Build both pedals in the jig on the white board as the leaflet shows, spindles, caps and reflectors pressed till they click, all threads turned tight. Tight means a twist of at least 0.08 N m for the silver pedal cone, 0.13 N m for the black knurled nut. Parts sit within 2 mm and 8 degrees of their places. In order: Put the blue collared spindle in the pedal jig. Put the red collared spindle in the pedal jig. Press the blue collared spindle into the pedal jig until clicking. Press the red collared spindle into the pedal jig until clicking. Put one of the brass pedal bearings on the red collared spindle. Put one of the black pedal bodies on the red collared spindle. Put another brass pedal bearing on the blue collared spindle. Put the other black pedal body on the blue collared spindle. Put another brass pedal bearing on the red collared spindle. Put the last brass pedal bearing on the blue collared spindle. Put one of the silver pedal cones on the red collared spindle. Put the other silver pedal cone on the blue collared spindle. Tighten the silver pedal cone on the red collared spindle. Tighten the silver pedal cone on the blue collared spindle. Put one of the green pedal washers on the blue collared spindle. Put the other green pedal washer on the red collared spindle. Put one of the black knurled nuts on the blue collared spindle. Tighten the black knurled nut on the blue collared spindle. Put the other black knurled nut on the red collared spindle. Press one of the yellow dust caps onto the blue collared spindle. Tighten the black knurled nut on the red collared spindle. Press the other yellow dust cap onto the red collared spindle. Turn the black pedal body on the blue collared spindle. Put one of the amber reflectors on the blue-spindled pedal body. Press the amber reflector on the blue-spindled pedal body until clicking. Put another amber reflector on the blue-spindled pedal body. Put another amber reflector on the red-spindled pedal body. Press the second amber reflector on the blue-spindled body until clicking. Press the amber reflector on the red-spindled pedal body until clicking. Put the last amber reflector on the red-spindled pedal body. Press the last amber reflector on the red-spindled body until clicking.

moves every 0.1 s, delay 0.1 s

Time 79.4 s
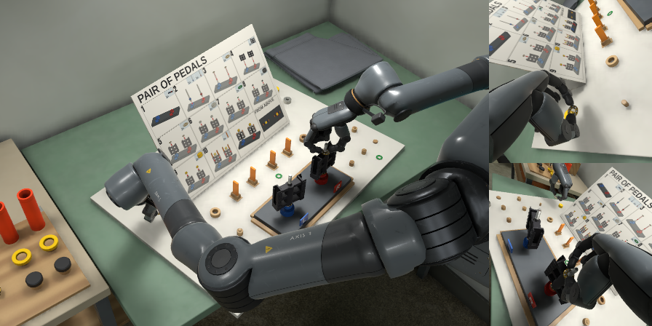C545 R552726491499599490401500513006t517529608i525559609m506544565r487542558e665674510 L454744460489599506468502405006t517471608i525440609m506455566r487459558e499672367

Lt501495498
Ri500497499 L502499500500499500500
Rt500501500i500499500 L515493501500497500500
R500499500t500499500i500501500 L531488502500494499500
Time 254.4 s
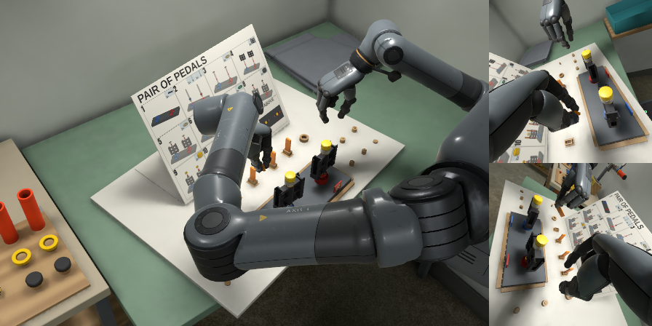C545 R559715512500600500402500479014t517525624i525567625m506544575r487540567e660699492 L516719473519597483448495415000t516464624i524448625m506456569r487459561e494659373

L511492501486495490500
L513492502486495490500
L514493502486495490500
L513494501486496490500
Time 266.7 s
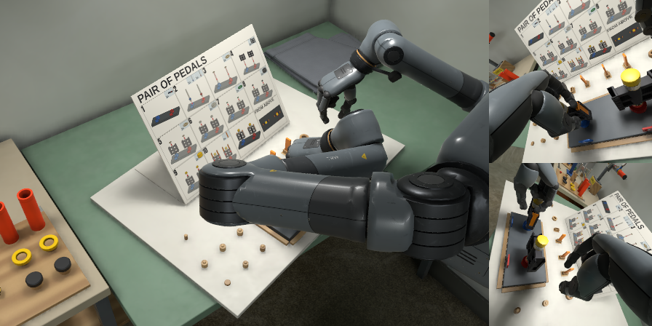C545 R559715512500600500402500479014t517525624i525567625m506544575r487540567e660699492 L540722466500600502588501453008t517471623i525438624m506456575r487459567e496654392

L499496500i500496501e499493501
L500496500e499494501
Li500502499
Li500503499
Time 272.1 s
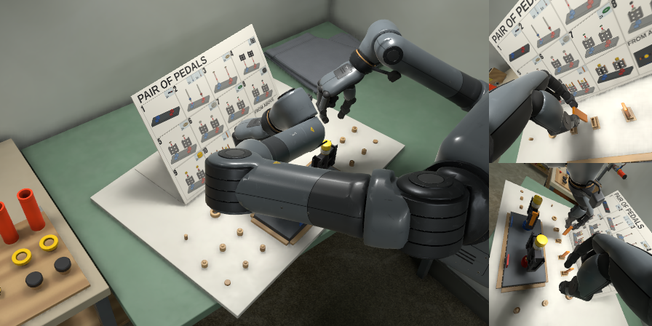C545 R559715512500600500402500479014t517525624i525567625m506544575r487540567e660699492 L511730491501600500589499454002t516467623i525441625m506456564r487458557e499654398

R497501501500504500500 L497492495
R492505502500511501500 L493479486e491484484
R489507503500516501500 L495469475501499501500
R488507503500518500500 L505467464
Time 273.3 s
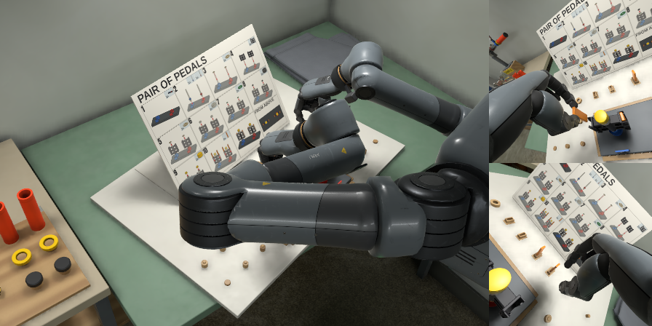C545 R546723516499600500410500543014t517525624i525567625m506544575r487540567e649707485 L524709457500600503590501455003t516468623i525441625m506455563r486458556e491642374

R487507505500518500500
R487507504500518500500
R488508503500518500500
R488508503501518500500
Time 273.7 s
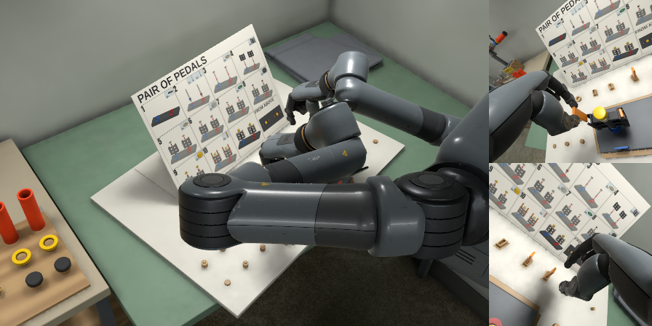C545 R540726519499600499424500565014t517525624i525567625m506544575r487540567e641710481 L524710457500600502590501456003t516468623i525441625m506455563r486458556e491643373

R487507504501517500500 Lt503493498
R487507504500517500500
R491506503500514500500
R496503501
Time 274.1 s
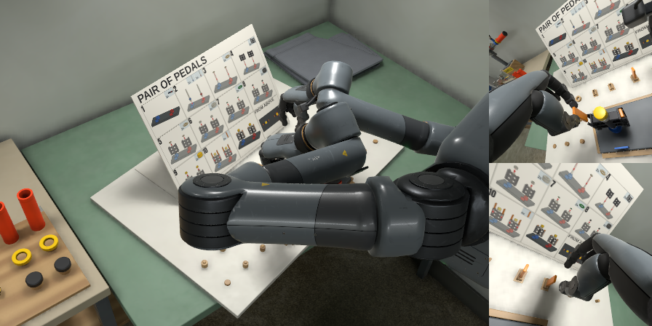C545 R535730520499600499444500583014t517525624i525567625m506544575r487540567e633711478 L524710457500600502590501456003t517468623i525441625m506455563r486458556e491643373

R499500500
hold
hold
hold
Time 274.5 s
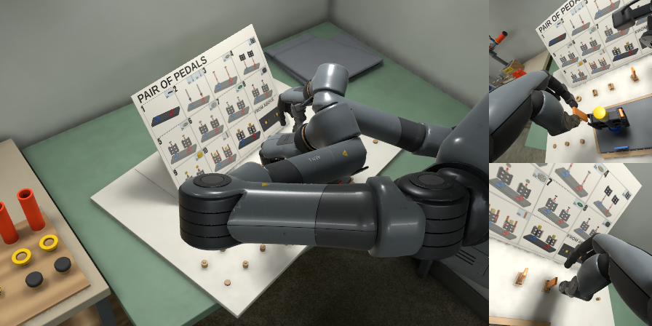C545 R535730521499600500447500584014t517525624i525567625m506544575r487540567e630711477 L524710456500600502590501456003t517468623i525441625m506455563r486458556e491643373

R500510500500500499500 L499501500499504500500
R500520501500501499500 L498503501498508500500
R500522500500501499500 L498503501499506500500
R500520500 L499503500
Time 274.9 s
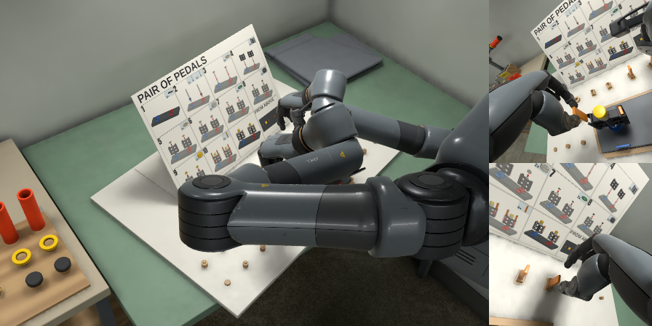C545 R535735521500600500447500585014t517525624i525567625m506544575r487540567e631711477 L524711457500600500586500449003t517468623i525441625m506455563r486458556e491643372

R500516500 L501504500
R500511500 L501504501
L502503502
R500502499 L502502502
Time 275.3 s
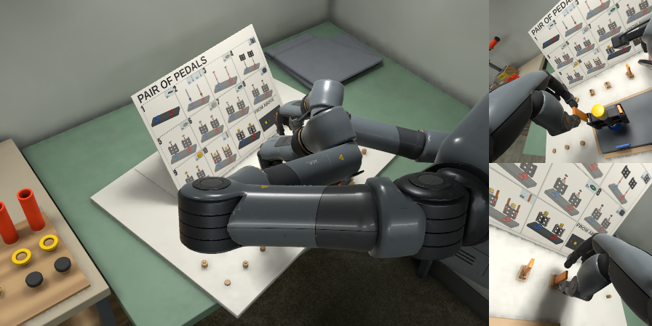C545 R534741521501600500447501585014t517525624i525567625m506544575r487540567e632712475 L524712457500600501586500449003t517468623i525441625m506455563r486458556e491643372

L501502501
L500503500
L500504499
L500505499
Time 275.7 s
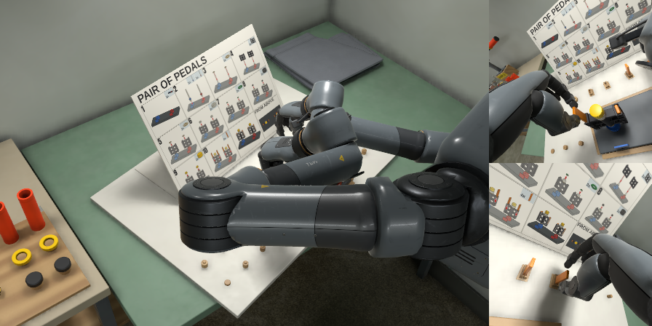C545 R534742521501600500447500585014t517525624i525567625m506544575r487540567e632712475 L524713457500600501586500449003t517468623i525441625m506455563r486458556e491644373

L500508499500498500500
L501511498500496501500
L501514499500496501500
L500514499500496500500
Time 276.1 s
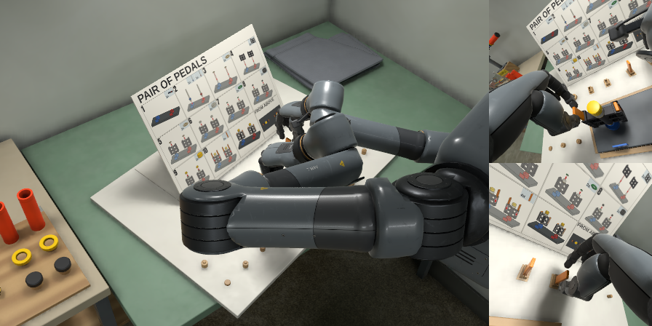C545 R534742521501600500447500585014t517525624i525567625m506544575r487540567e632712475 L525717457499600501588501452003t517468623i525441625m506455563r486458556e492647374

L501512499500497500500
L501509499500498500500
Le500500501
L500501500
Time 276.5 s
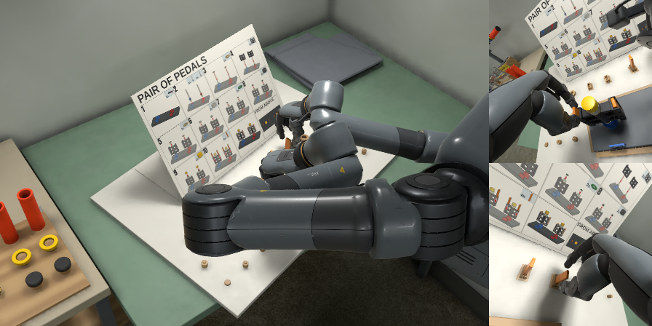C545 R534742521501600500447500585014t517525624i525567625m506544575r487540567e632712475 L525722456500600500590501456003t517468623i525441625m506455563r486458556e492650376

hold
hold
Rt500504500i500497500 Lt501494499i500505499
Rt500506500i500494500 L500499500t500498500i500502500
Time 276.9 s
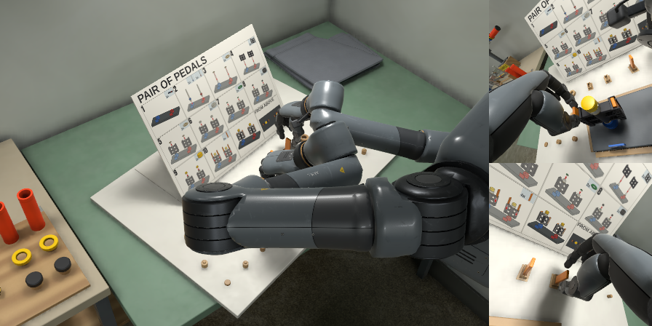C545 R534742521501600500447500585014t517525624i525567625m506544575r487540567e632711475 L525722457500600500590501456003t517468623i525441625m506455563r486458556e492650376

Rt500506500 L500498500t500501500i500499500
Rt500506500i500494500 L500498500t500502500
Rt500505500i500494500 L500497500i500498499
Rt500501499i500498499 L501495499t500502500
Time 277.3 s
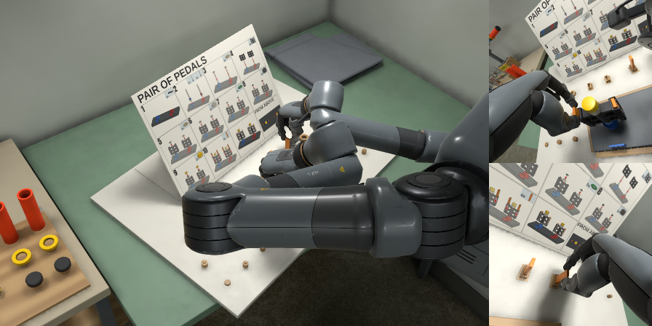C545 R534742521501600500447500585004t517532624i525561625m506544575r487540567e632711475 L525721457500600500590501456006t516470623i525440625m506455563r486458556e492650376

Rt501505498i500495498m500500499r500500499 L505494497
Rt501509497i499492497m500500497r500500497 L508494494t500501500i500498501m500501503r500501503
L508497493m500501507r500502506
Rm500500497r500500497 L507501494i500498500m500502507r500502508
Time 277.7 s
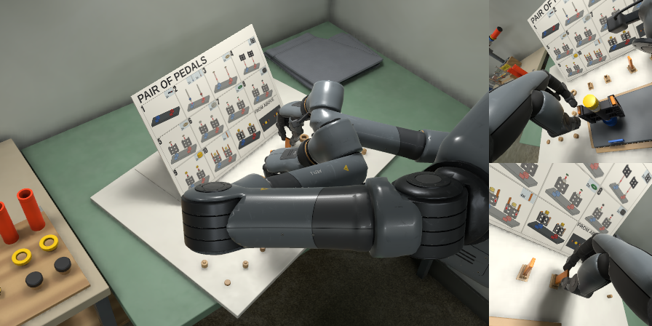C545 R534742521501600500447500585002t516533623i525560625m506544573r487540565e632711475 L527719455500600501590501456008t516471623i525437625m506456565r487458558e492649375

Rm500500497r500500497 L504505497m500500507
Rm500500497r500500497 L501507499m500500505r500500504
L500508500
R500499500m500500497r500500497 L500507500r500500502
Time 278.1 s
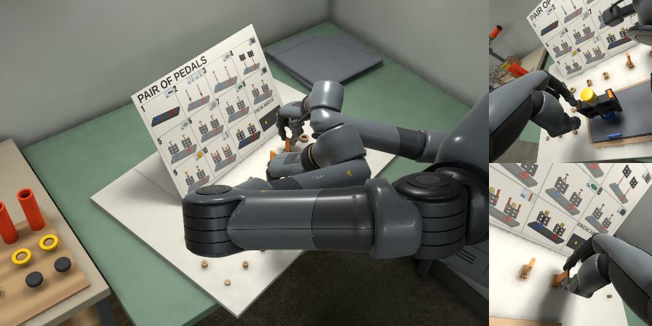C545 R534742521501600500447500585002t516533623i525560625m506544569r487540561e632711475 L528721454500600501590501456008t516471623i525436624m506457574r487460565e492651375

R500496500 L501510500i500499501r500500501e500501503
R500492501 L501512500
R500487501t502508498m500500497r500501498 L501511500
R499483502 Li500496502
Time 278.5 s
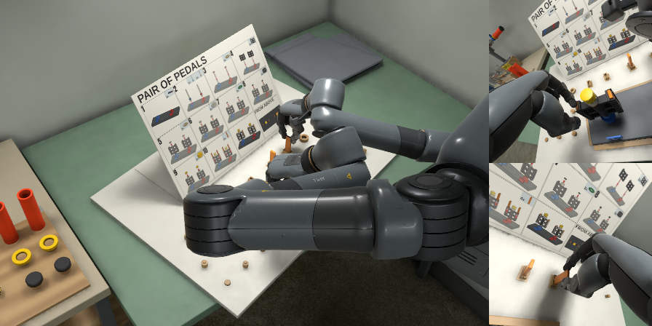C545 R535739520500600500447500585002t516533623i525560625m506544567r487540559e632711475 L528722454498600502590503456007t516471623i525439624m506457574r487460567e492651376

R499477502 L502506499i500495502
R499475502m500501498r500501499 L502501499i500494502
R500483501 L501498500
L500496501i500496501
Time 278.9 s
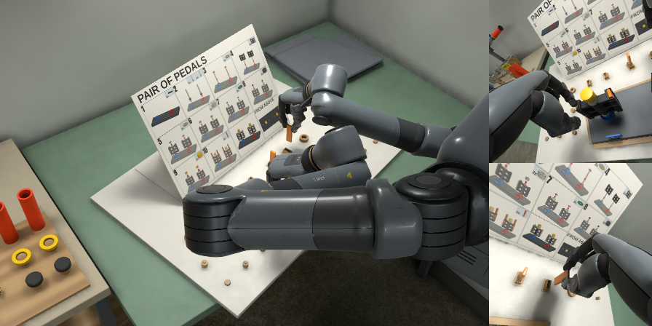C545 R535729521500600500447500585003t516533623i525560625m506545563r487542557e630711477 L528721454499600501590501456008t516471623i525436625m506457574r487460567e492651376

L500496500
Li500501499m500500501
Li500503499
hold
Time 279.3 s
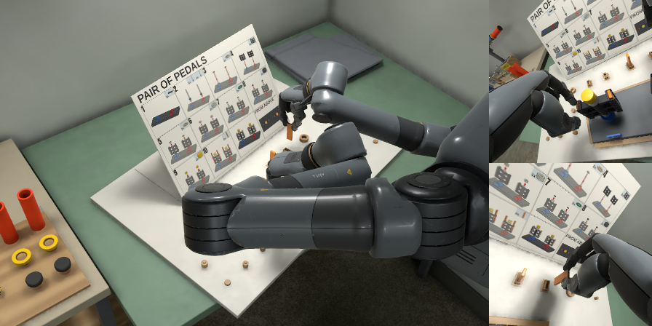C545 R535729521501600500447500585003t516533623i525560625m506545563r487542557e629710477 L528720454500600501590501456009t516471623i525434625m506457575r487460567e492650376

Lt500504500i500498500
L500498500t501509500i501491500
R499498499 L499495500500501500500t500514500i501486500
R496489492500501501500t503507498i499492497r500501500 L496492497500506500500t500511500
R493479484 L492491494500511500500
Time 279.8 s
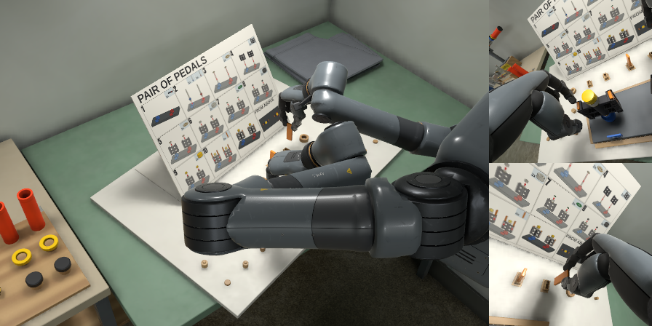C545 R535729521501600500447501585003t516533623i525560625m506545563r487542557e629710477 L528719454500600500589501455021t517480623i526427625m506457575r487460567e492649375

R496478480501501501500 L490492493500511500500
R500481480e497499498 L492493495501511499500e501496475
R503484481 L495495496501511499500e506526466
R505485481500501500500 L494495496500510500500e513553458
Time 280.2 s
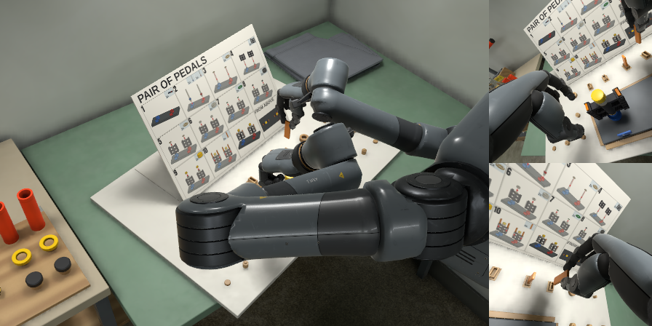C545 R533720513499600501449499586003t517532623i525559625m506545563r486543557e626710476 L525716452500600501581500442030t516486623i526421625m506457575r487460567e492645365

R509486478e503502497 L490496493500510500500e523563456
R511487475e507502499 L489496491500511500500e528557461
R515487474500501500500 L489496491500512501500e532552467
R520486469500501501500 L488494491500514501500e538550471
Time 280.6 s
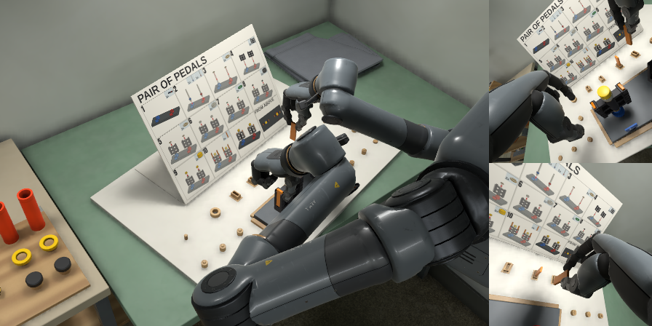C545 R536714504499600501449498586003t517532623i525559625m506545563r486543557e627711475 L521713450501600502571500429031t516486623i526421625m506457575r487460567e500668348

R522486466 L486493490500516501500e540544475
R522486466500500500500 L484493489500517501500e535533480
R518491471 L484493489500518500500e524518485
R511502481 L484493490500518500500e510501485
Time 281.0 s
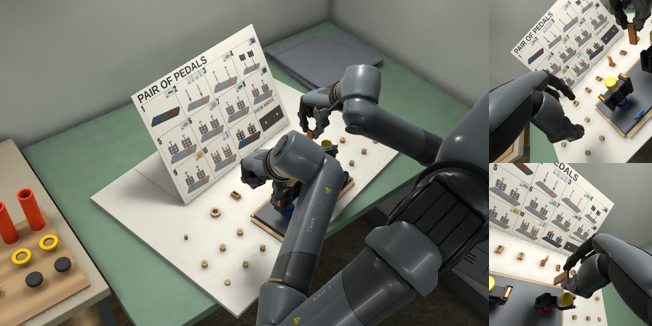C545 R545708490497600502450497587003t517532623i525559625m506545563r486543557e631713470 L515710446500600502553502415031t516486623i526421625m506457575r487460567e515686337

R506509491500501499500 L485492491500518501500e500488484
R502507497 L486492491499517501500
R501502499500500500500 L486492490499517500500
L486492490500518500500
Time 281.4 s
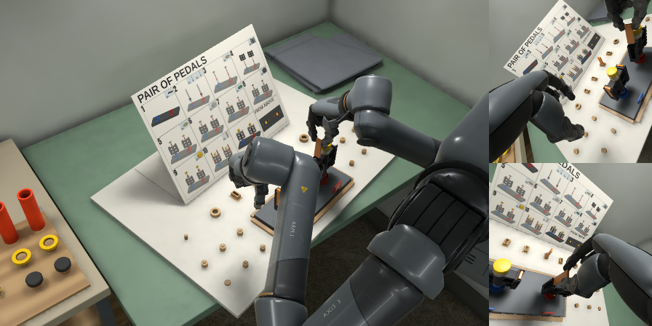C545 R548710484498600502451497587003t517532623i525559625m506545563r486543557e634714467 L508707441500600501529501404031t516486623i526421625m506457575r487460567e517683330

R500500500 L488493492500515500500
L494496496500508500500
hold
hold
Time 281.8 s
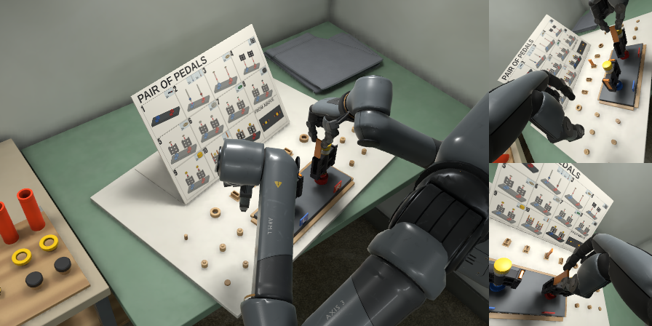C545 R548710484498600502451497587003t517532623i525559625m506545563r486543557e635714467 L503705438500600501509501400031t516486623i526421625m506457575r487460567e515677327

hold
R500501500500500499500
R499502501501500498500
R499503501
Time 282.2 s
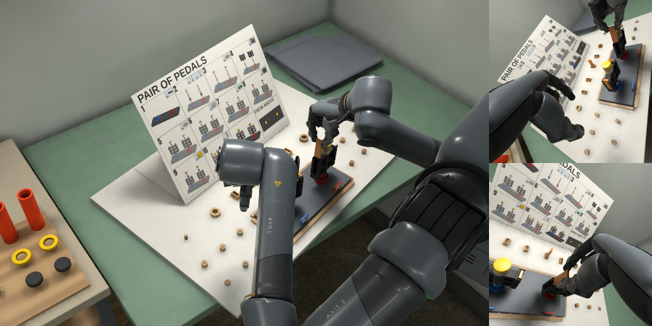C545 R548710484498600502451497587003t517532623i525559625m506545563r486543557e634714467 L503705438500600501509501400031t516486623i526421625m506457575r487460567e515677327

R500504500 L500500500
R501504500
R501503500
R501503501
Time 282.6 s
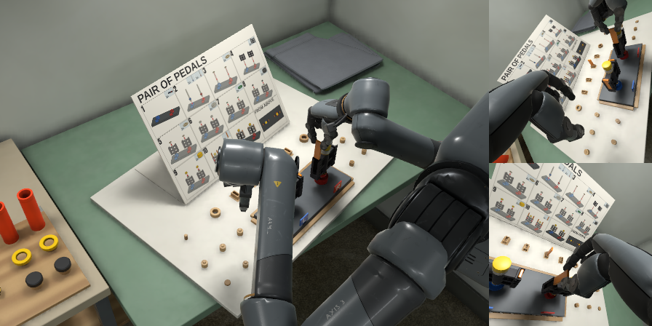C545 R548711485499600503451497587003t517532623i525559625m506545563r486543557e635714468 L503705438500600501509501400031t516486623i526421625m506457575r487460567e515677327

R502503502
R501502502
R501502501
R500504500
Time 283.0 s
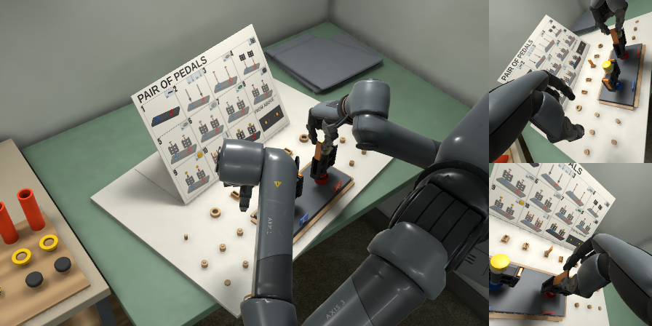C545 R548712485499600503451497587003t517532623i525559625m506545563r486543557e636714467 L503705438500600501509501400031t516486623i526421625m506457575r487460567e515677327

R500506499
R499508499
R499511499500501500500
R500513500
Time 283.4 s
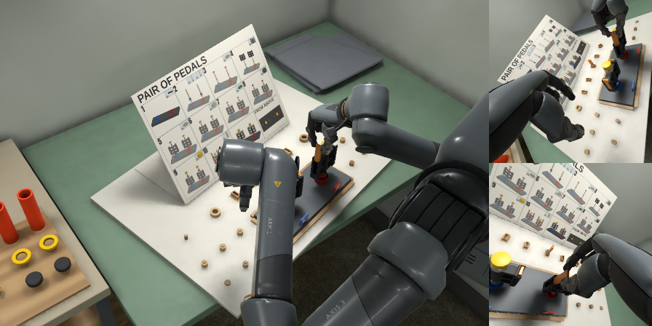C545 R548715485499600503451497587003t517532623i525559625m506545563r486543557e637714467 L503705438500600501509501400031t516486623i526421625m506457575r487460567e515677327

R500514500500501501500
R500512500500501501500
R500509500
hold
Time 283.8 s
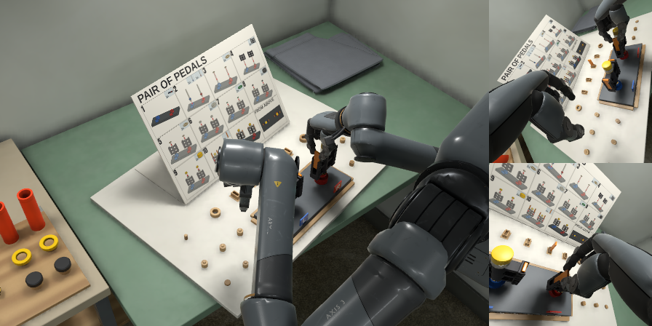C545 R548721485499600503452497588003t517532623i525559625m506545563r486543557e640714466 L503705438500600501509501400031t516486623i526421625m506457575r487460567e515677327

hold
R500500500
hold
Rt501506498i499495498
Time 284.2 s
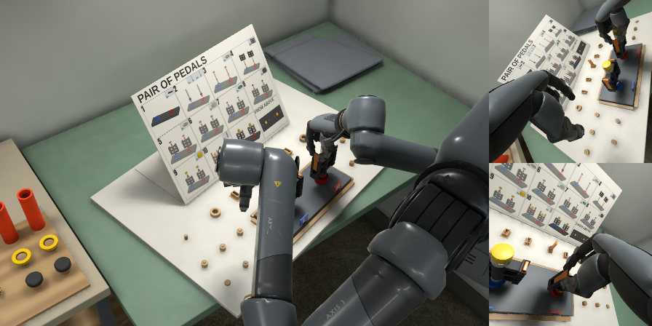C545 R548722485499600503452497588003t517532623i525559625m506545563r486543557e641715466 L503705438500600501509501400031t516486623i526421625m506457575r487460567e515677327

Rt500502500i500498500
R500499500t500499500i500501500
R500498500t500498500i500501500
R500498500t500498500i500502500
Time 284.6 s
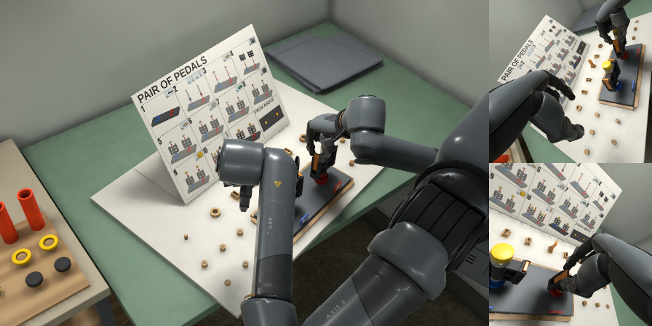C545 R548722485499600503452497588004t517532624i525560625m506545563r486543557e641715466 L503705438500600501509501400031t516486623i526421625m506457575r487460567e515677327

R500497500t500498500i500502500
R500495500
R504494497i500502500m500499505r500498504
R507494494m500498507r500499505
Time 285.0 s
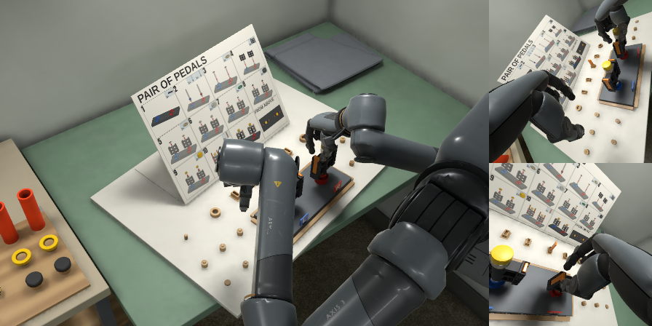C545 R548720485499600503452497588008t516529623i525563625m506545563r486543557e640715466 L503705438500600501509501400031t516486623i526421625m506457575r487460567e515677327

R508497493m500499508r500499505
R506500494m500500506r500499505
R504504496m500501505r500499505
R501507499
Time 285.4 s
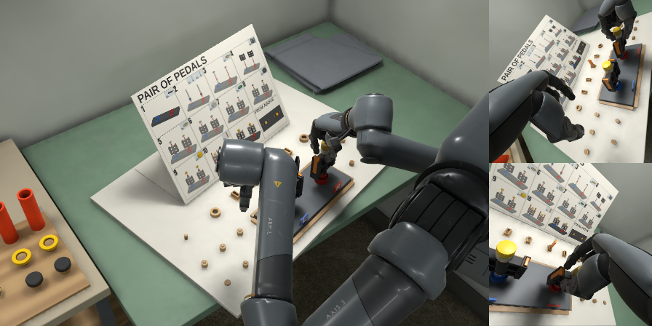C545 R551719482499600503452497588008t516529623i525564625m506543572r487541563e642715464 L503705438500600501509501400031t516486623i526421625m506457575r487460567e515677327

R500508500
R500508500e503499503
R501509500e504499503
R501511500e504499500
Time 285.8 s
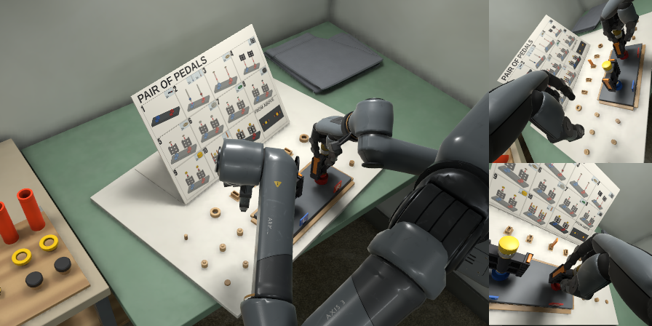C545 R551721482498600503452496588008t516529623i525563625m506544575r487541566e644715465 L503705438500600501509501400031t516486623i526421625m506457575r487460567e515677327

hold
Ri500503501
R501505500
R501500500i500504501
